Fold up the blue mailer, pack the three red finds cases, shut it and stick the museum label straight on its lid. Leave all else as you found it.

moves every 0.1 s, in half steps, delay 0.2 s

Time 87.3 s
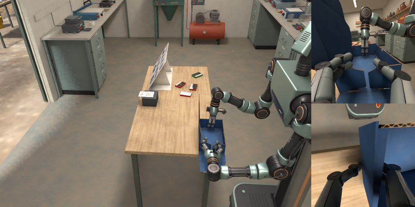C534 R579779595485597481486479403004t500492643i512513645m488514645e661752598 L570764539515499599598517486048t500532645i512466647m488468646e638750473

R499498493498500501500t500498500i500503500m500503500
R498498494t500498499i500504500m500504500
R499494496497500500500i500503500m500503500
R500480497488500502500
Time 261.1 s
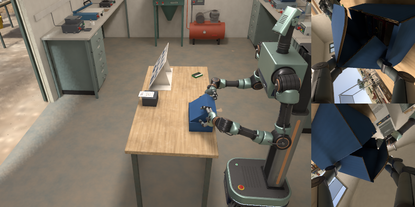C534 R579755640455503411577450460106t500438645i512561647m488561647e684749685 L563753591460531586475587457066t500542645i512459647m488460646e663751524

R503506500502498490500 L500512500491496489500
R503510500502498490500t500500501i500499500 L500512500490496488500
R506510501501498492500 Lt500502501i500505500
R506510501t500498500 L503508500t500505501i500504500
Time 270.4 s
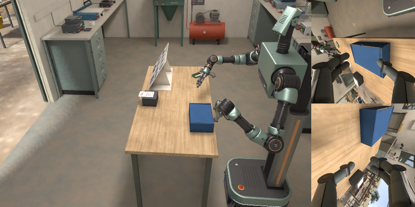C534 R570749688446558438485422440033t500472645i512522646m488522646e681720727 L585734582507561579486579440065t500542645i512460647m488459646e642742509

R486496524500538474500t500501501i500503501m500504501 L527430527524486447500
R489496522499540477500 L526428528525488446500
R491496518499542480500 L526430528525488446500
R494494515498544481500 L522432526525488446500
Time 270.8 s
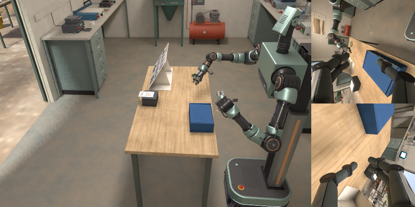C534 R567749694443568453454427449027t500477645i512521646m488521646e678720727 L592717589519540590527586456065t500542645i512460647m488459646e639741509

R495492512499544483500i500501500 L520434525525488446500
R498488510500544484500 L519438523524488444500
R502484509501544489500 L518442522522488445500
R509480511501546492500 L517446520522488445500
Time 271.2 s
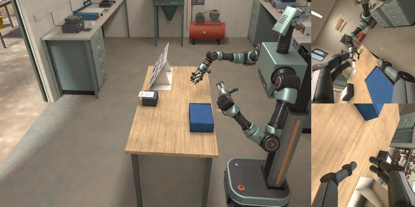C534 R565748697441575470433434466029t500476646i512522647m488523647e676722725 L595704594522518596560576473065t500542645i512460647m488459646e640743511

R515476511501546492500 L515448519524488444500
R517470512501546494500 L516454516522488445500
R521464513502548496500 L514456514524490444500
R526460515503546497500 L515458509524490447500
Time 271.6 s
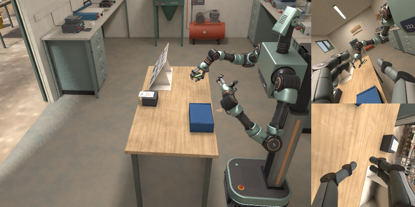C534 R567743700439579494421439494030t500476646i512523647m488523647e675724723 L599691599513490599590542492065t500542645i512460647m488459646e647746515

R528460516503544500500 L512460505522490448500
R520474512501528502500 L508476501516494466500
R509488505 L504490499
hold
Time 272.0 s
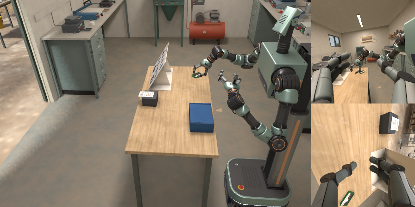C534 R572736704441579512422439516030t500476646i512523647m488523647e673725722 L600683601501473596600510502065t500542645i512460647m488459646e656749519

R500500497
hold
hold
hold
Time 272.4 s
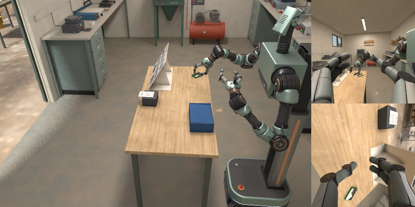C534 R572736704441579513422439517030t500476646i512523647m488523647e672725722 L600683601500472596600508502065t500542645i512460647m488459646e657749519

L504500499
L504500499
hold
L503498497
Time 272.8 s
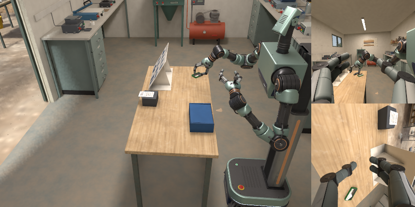C534 R572736704441579513422439517030t500476646i512523647m488523647e673725722 L601683601500472596600508502065t500542645i512460647m488459646e657749519

hold
hold
B500501500
B501506500
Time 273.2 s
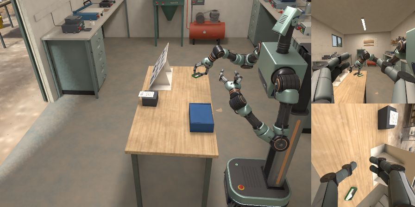C534 R572736704441579513422439517030t500476646i512523647m488523647e673725722 L601683600500472596600508502065t500542645i512460647m488459646e657749519

B503513501
B505520502
R499496493502502499500 B506528503
B508534504
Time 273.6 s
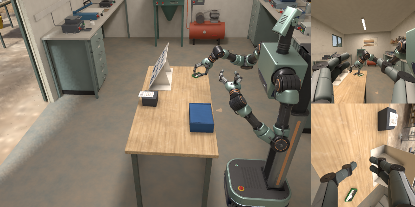C534 R570736700441579513422439517030t500476646i512523647m488523647e670725717 L599682596500472596600508502065t500542645i512460647m488459646e656749514

B509541504
B510545504
B511551505
B513556506
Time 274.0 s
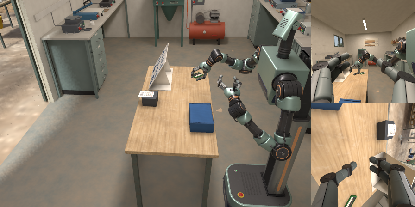C534 R563736681441580513422440517030t500476646i512523647m488523647e662726700 L593683578499472596600508504065t500542645i512460647m488459646e651749497

B513559506
B514563506
B514565506
B515569507
